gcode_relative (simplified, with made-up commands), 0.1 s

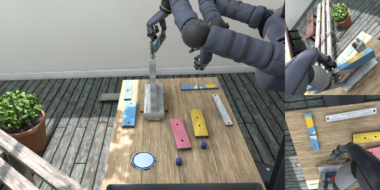R 409 -106 233, 73 -46 -50, -42 27 -87, 61, tips 15 8 124, 24 85 126, 6 84 125, -10 41 65, -22 40 59. L 571 -34 353, -14 4 -99, -99 -1 14, 7, tips 15 -34 124, 24 -55 126, 6 -56 125, -10 -42 56, -22 -41 51. Base. Camera 328 1102 779, 24 -81 -53, -97 -25 -5

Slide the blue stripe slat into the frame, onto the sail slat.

T2 G91 G1 X7.3 Y4.8 Z2.2 A-0.8 B-2.2 C3.0 S0.0
T2 M100 (ring) -0.8 -1.5 -0.3
